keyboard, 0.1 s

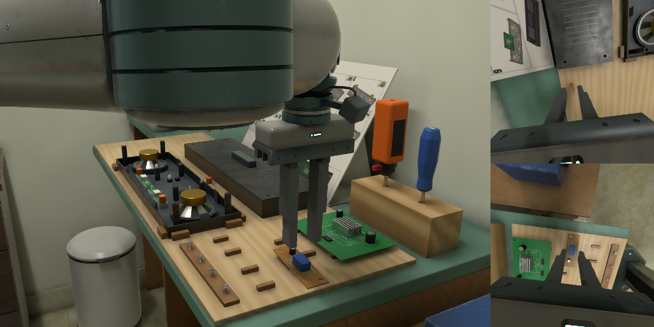R 79 298 592, 0 100 0, -90 0 -43, 30. L -89 297 1256, 0 100 -1, -90 -1 -44, 27. Base. Camera 1167, 0 31 95, 100 1 0

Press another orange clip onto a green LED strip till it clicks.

-
